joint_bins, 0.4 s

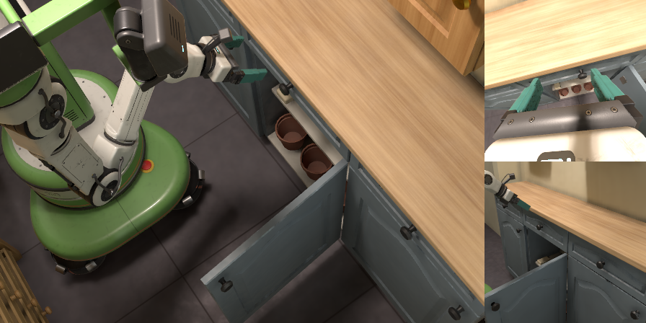R joints -119 -5 10 136 -17 -83 -162, 321 444 502, 7 77 -63, 100 -9 0, 94. Torso joints 419. Camera 1064 76 1793, -38 15 -91, 56 82 -10

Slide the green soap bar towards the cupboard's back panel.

114 128 141 129 128 126 129 255 119
